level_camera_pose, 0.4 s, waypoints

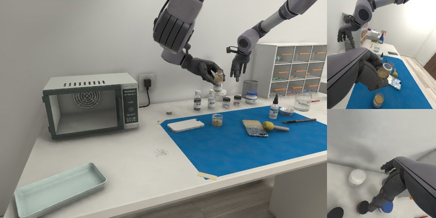R 384 235 1145, 0 100 0, 12 0 99, 96, tips 15 -12 123, 26 105 124, 5 106 125, -16 106 122, -40 102 103. L 219 191 858, 49 62 -61, -82 9 -57, 28, tips 15 -25 124, 22 -68 125, 5 -69 125, -12 -42 56, -28 -39 51. Base. Camera 373, 0 34 94, 100 0 0
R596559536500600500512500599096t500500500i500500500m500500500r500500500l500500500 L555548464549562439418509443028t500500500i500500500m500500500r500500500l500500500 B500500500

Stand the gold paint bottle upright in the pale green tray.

L555548463549553431418500442014t501487497i499507498m500506498
